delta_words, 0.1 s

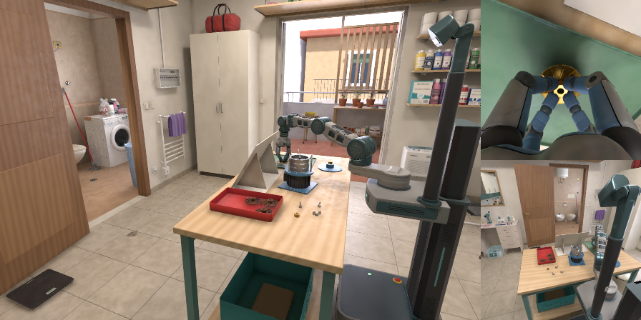R 289 540 1771, 0 100 0, -66 0 76, 17, tips 0 -18 157, 18 0 157, 0 18 157, -19 0 157. Base. Camera 585, 0 29 96, 100 1 0

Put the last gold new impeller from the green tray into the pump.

R right 11 up 35 near 16 tipaway 0 close 15t500507496i489500494m500488494r511500494 B500500500
